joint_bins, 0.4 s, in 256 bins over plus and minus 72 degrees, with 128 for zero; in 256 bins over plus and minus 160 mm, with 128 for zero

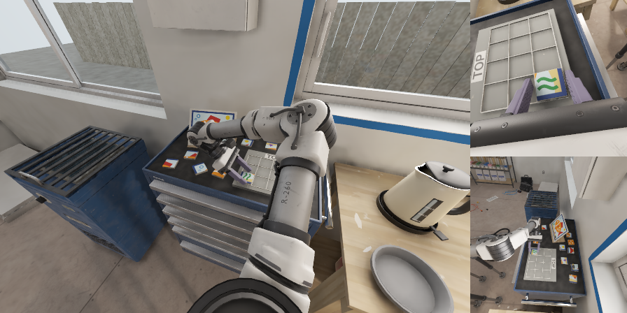R joints 22 114 -114 99 -77 113 169, 689 27 994, -16 -75 -64, -98 21 0, 56. Torso joints 669. Base. Camera 253 11 1468, 74 9 -66, 13 -99 0

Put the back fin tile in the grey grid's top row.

129 131 130 129 130 130 126 141 128 128 128 128
